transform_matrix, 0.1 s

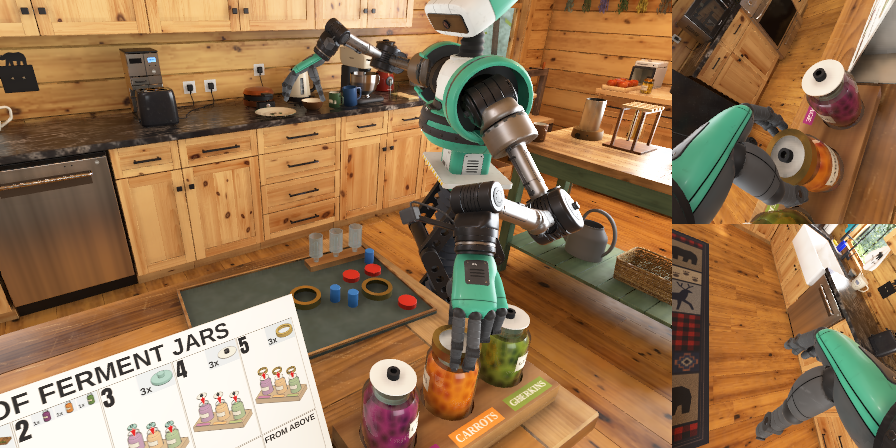R 433 -215 1273, -1 0 -100, 100 -7 0, 96, tips 15 -12 123, 21 106 124, 4 106 125, -13 107 122, -28 104 102. L 167 705 1082, 0 0 -100, -15 -99 0, 78, tips 15 0 124, 24 -93 125, 6 -93 125, -10 -40 66, -22 -39 60. Base. Camera 371 1212 1547, -3 -89 -46, -100 3 1
right matrix: 0.073 0.997 -0.005 0.433 0.997 -0.073 -0.004 -0.215 -0.004 -0.005 -1.000 1.273; gripper: 0.096; thumb: 0.015 -0.012 0.123; index: 0.021 0.106 0.124; middle: 0.004 0.106 0.125; ring: -0.013 0.107 0.122; little: -0.028 0.104 0.102
left matrix: 0.988 -0.155 -0.001 0.167 -0.155 -0.988 -0.005 0.705 0.000 0.005 -1.000 1.082; gripper: 0.078; thumb: 0.015 0.000 0.124; index: 0.024 -0.093 0.125; middle: 0.006 -0.093 0.125; ring: -0.010 -0.040 0.066; little: -0.022 -0.039 0.060
base: 0.000 0.000 0.000

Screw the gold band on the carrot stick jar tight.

left matrix: 0.988 -0.155 -0.001 0.166 -0.155 -0.988 -0.005 0.705 0.000 0.005 -1.000 1.083; gripper: 0.070; thumb: 0.015 -0.006 0.124; index: 0.024 -0.087 0.125; middle: 0.006 -0.088 0.125; ring: -0.010 -0.041 0.065; little: -0.021 -0.039 0.060
